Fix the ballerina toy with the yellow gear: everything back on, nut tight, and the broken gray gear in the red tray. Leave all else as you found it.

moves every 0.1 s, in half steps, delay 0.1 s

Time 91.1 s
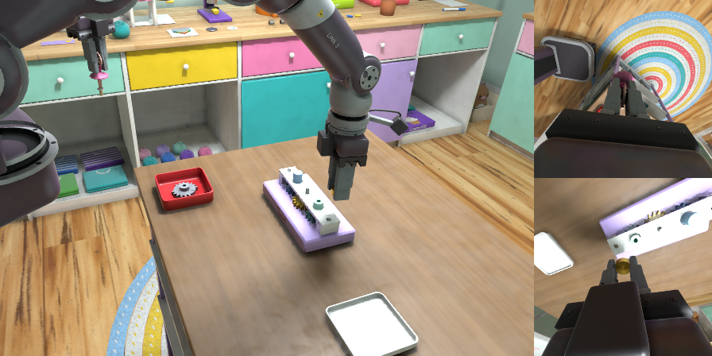C533 R535624430500600499480501598025e490522401 L402600518500600500562500579015e379494475

R452508573502468500500
R463514557500474502500
R480524536500484502500
R495528515
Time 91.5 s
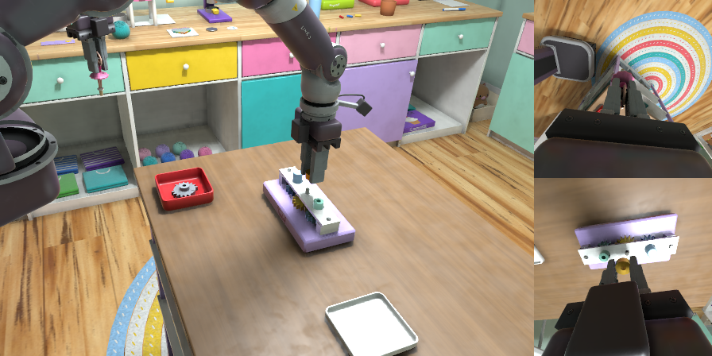C533 R525626445500600499459501591025e484523411 L402600518500600500562500579015e380494475

R501518504502498500500
hold
R502500500
hold
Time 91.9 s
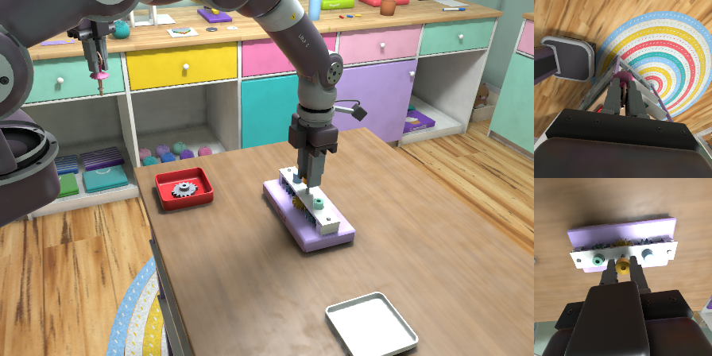C533 R525629446500600500457500590025e484526412 L402600518500600500562500579015e380494475

hold
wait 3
R500508498
R500514498
R500518498
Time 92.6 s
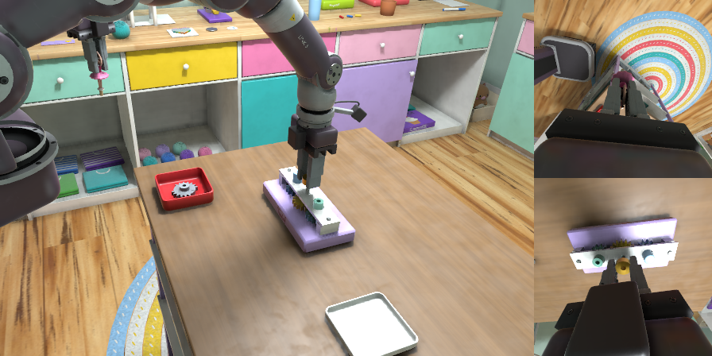C533 R524630445500600500457500590025e484527412 L402600518500600500562500579015e379494475

R502518500
R502516500
R502514500
R502510500
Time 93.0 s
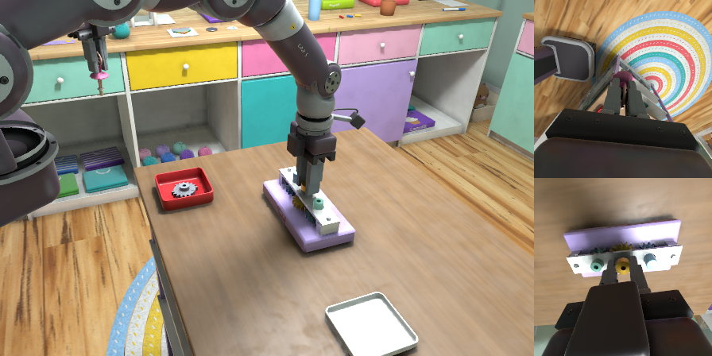C533 R524633445500600500457500590025e484529412 L402600518500600500562500579015e379494475

hold
hold
hold
R502504502500546500500
R502504502500592500500
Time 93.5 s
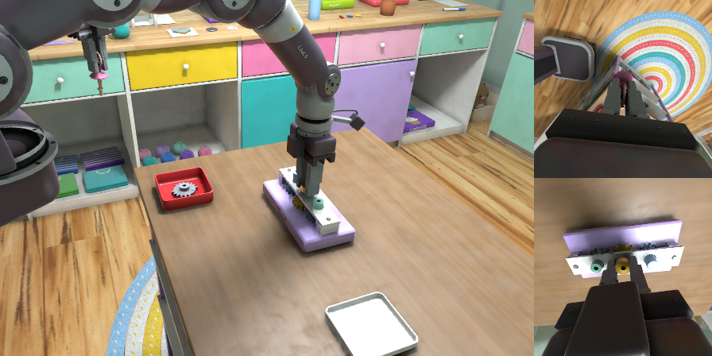C533 R524634445500600500457500590025e484530412 L402600518500600500562500579015e380494475

R502504502500608500500
R502504502500610500500
R502504502500608500500
R502504500500610500500
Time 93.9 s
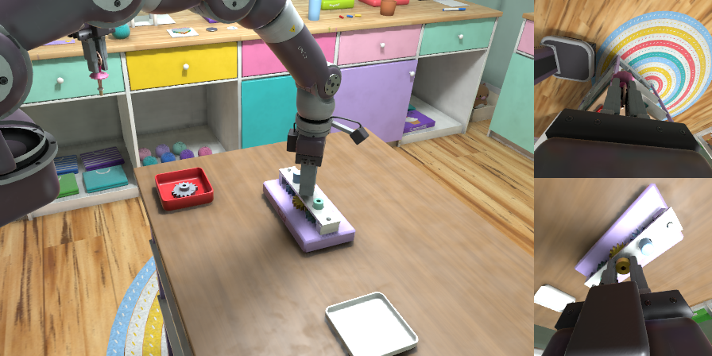C533 R524634445500600500531500595025e485530412 L402600518500600500562500579015e380494475

R502504500498610500500
R502504500498610500500
R502504500498608500500
R502504500498608500500
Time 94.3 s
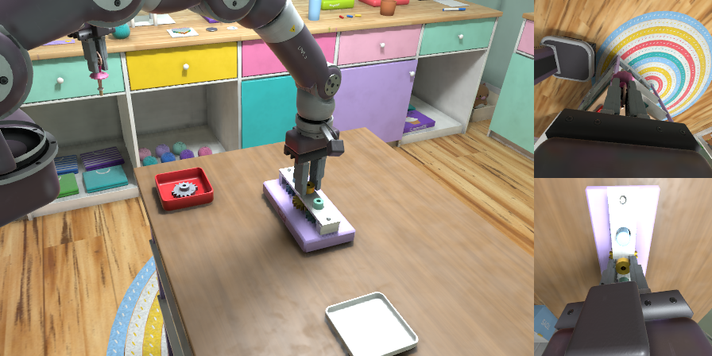C533 R524634446500600501591500542025e485530412 L402600518500600500562500579015e380494475

R502504500498608500500
R502504500498610500500
R502504500498610500500
R502504500498608500500
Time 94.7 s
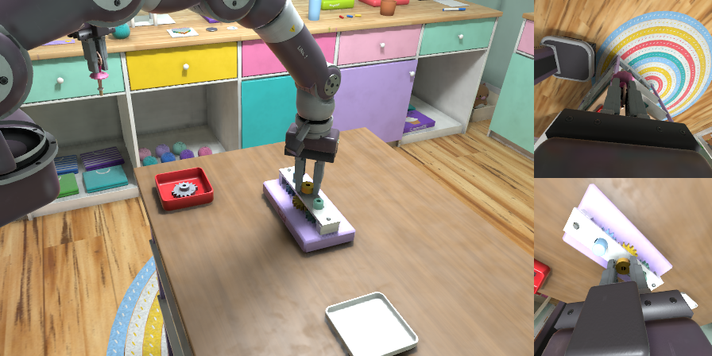C533 R524634446501600501592500461025e484530412 L402600518500600500562500579015e380494475

R502504500498608500500
R502504500498610502500
R502504500498610500500
R502504500498608500500
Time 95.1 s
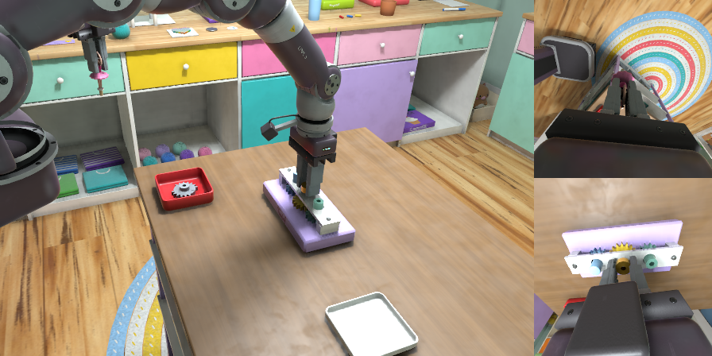C533 R524634445500600500534500406025e485530412 L402600518500600500562500579015e380494475

R502504500500608500500
R502504500500610500500
R502504500498608500500
R502504500498608500500
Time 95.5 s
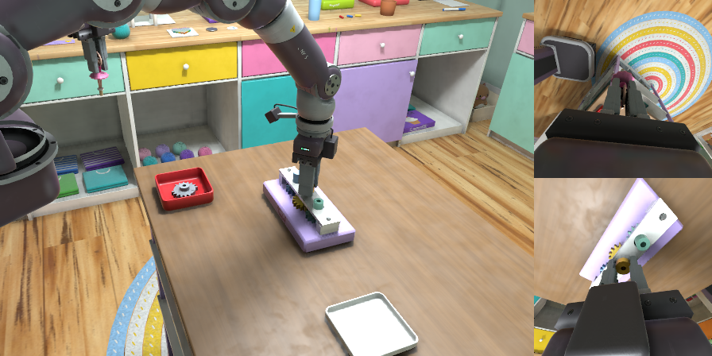C533 R524634445500600500453500411025e485530412 L402600518500600500562500579015e379494475

R502504500498608500500
R502504500498608500500
R502504500498608500500
R502504502498608500500
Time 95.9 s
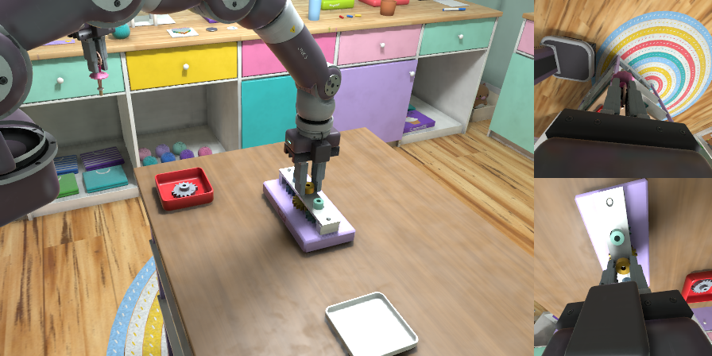C533 R524634445500600500403500474025e485530412 L402600518500600500562500579015e379494475

R502504502498608500500
R502504502500600500500
R502504502500564500500
hold
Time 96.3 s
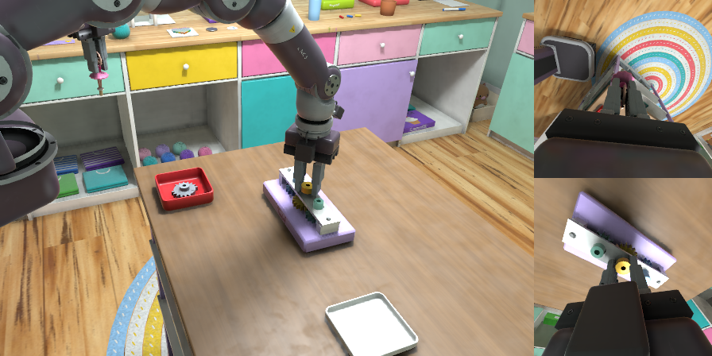C533 R524634445500600500414500551025e485530412 L402600518500600500562500579015e380494475

hold
hold
R502504502500500500510
hold
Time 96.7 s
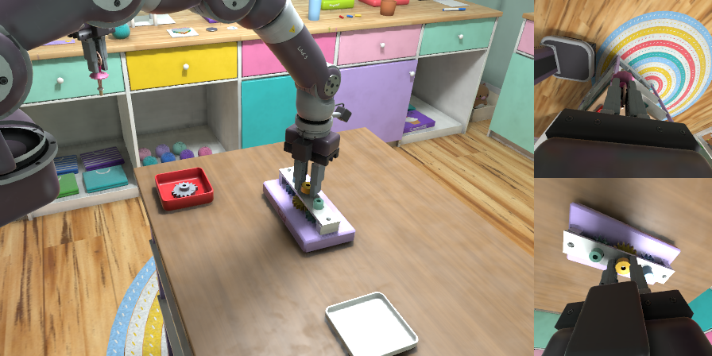C533 R524634445500600500420500560025e485530412 L402600518500600500562500579015e380494475

hold
hold
R502500500500472502500
R502500500500426502500
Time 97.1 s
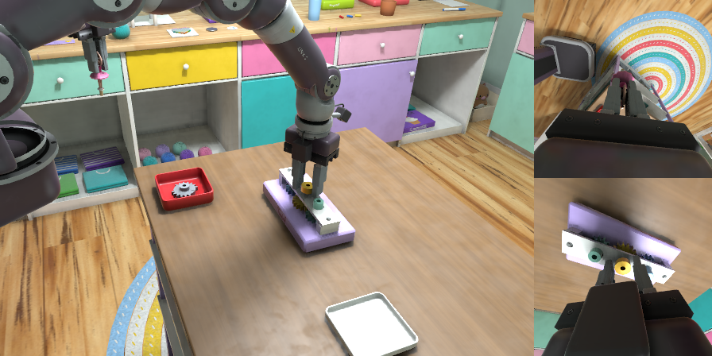C533 R524634446500600500415500553035e485530412 L402600518500600500562500579015e379494475

R502502500500394500500
R502502500500384500500
R502500500500384502500
R502500500500382502500
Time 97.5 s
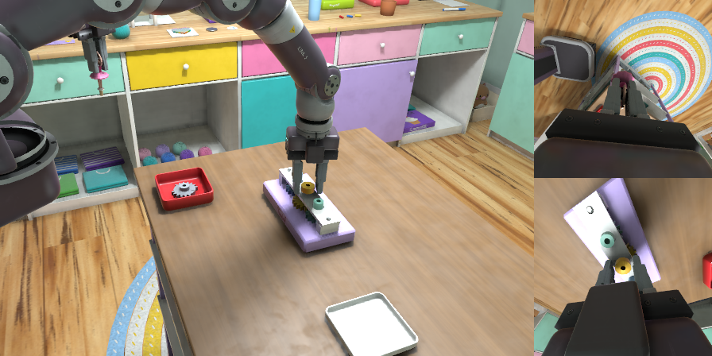C533 R524634445500600500401500483035e484530413 L402600518500600500562500579015e379494475

R502502500502382500500
R502502500502382502500
R502502500500384502500
R504502499500382500500
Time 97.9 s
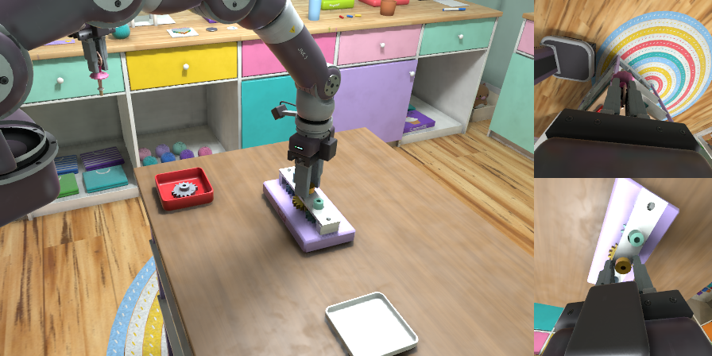C533 R524634445500600500452500412035e484530412 L402600518500600500562500579015e380494475

R502500500500382500500
R502500500500384502500
R502502500500384502500
R502502500502382502500
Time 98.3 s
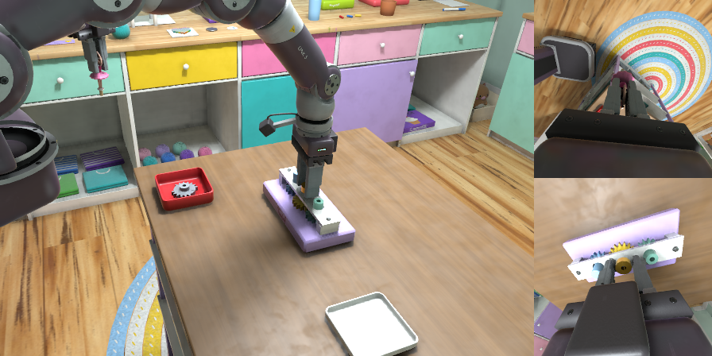C533 R524634445500600500538500407035e484530412 L402600518500600500562500579015e380494475

R502502500502382500500
R502502500500384500500
R502502500500382500500
R502500500500382500500
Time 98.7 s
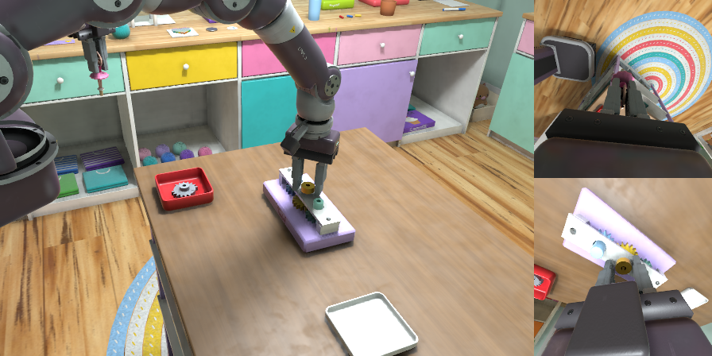C533 R524634445500600500599500483035e485530412 L402600518500600500562500579015e379494475

R502500500500384500500
R502502500500384502500
R502502500500384502500
R502502500502382500500
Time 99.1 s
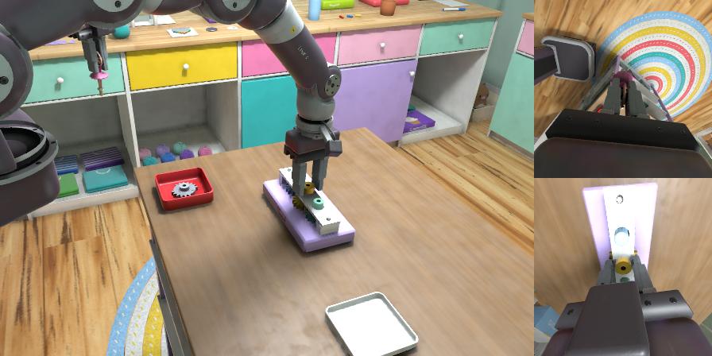C533 R524634445500600500582500557035e485530412 L402600518500600500562500579015e380494475

R502502500502382500500
R502502500500384500500
R502500500500400500500
R502500500500434502500
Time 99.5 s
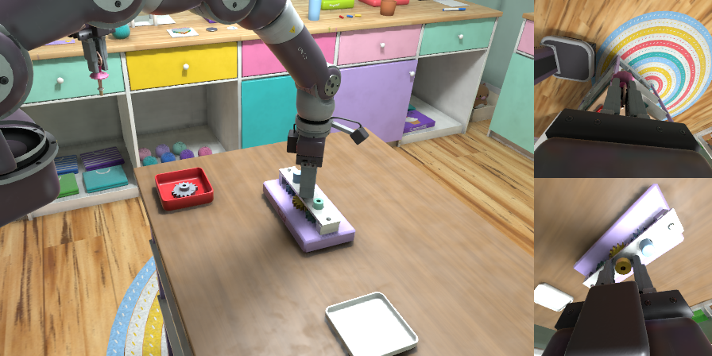C533 R524634445500600500509500600035e485530412 L402600518500600500562500579015e379494475

R502502500500466502465
R502502500502488500500
hold
R502502500500500500500
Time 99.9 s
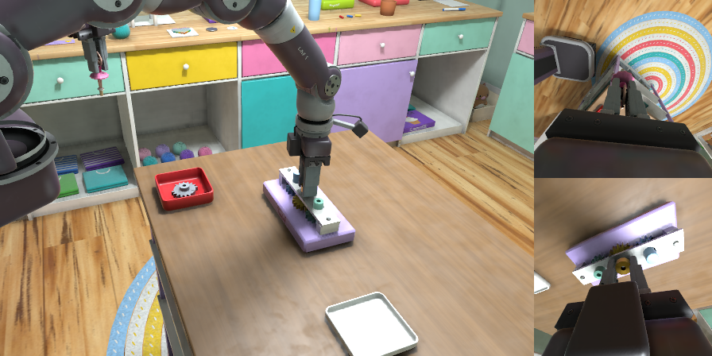C533 R524634445500600500485500599025e485530412 L402600518500600500562500579015e380494475

R502502500500526500500
R502502500500570500500
R502502500500600500500
R502502500498610500500
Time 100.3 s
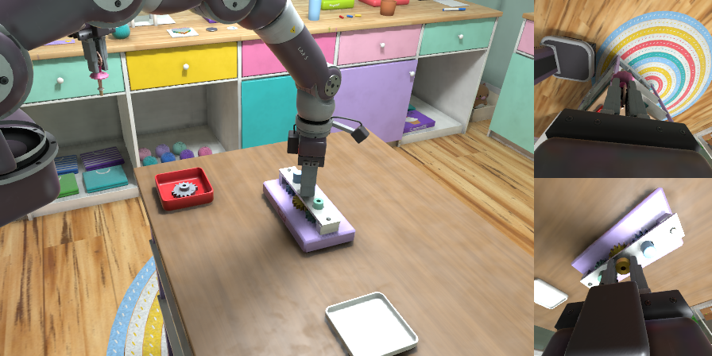C533 R524634445500600500521500598025e485530412 L402600518500600500562500579015e380494475

R502502500498610500500
R502502500498610500500
R502502500498610500500
R502502500498612500500
